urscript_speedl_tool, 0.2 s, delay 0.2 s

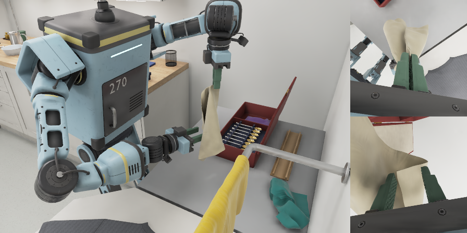R 79 558 829, 81 9 58, -58 1 81, 40. L 127 351 804, 0 100 1, 12 1 -99, 2. Base. Camera 750, -1 50 86, 100 2 0

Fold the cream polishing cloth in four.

speedl(in_tool([-0.002, 0.001, 0.004, 0.22, -0.01, 0.00]), a=5) # right
rq_move(162) # right
speedl(in_tool([0.000, 0.000, 0.000, 0.00, 0.00, 0.00]), a=5) # left
rq_move(255) # left
set_base([0.000, 0.000, 0.00])
